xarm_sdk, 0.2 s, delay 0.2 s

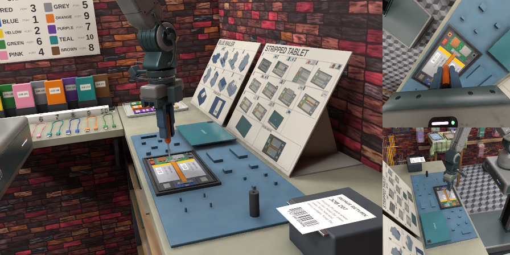R 498 124 101, 0 0 -100, 69 73 0, 15. Base. Camera 406 -747 359, 17 95 -28, 98 -19 -8
arm.set_servo_cartesian([497.7, 124.2, 101.0, 179.9, 0.0, 136.5])
arm.set_gripper_position(115)
base.move(0.0, 0.0, 0.0)

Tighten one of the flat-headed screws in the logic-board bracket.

arm.set_servo_cartesian([495.5, 157.6, 98.5, 179.6, 0.2, 176.0])
arm.set_gripper_position(0)
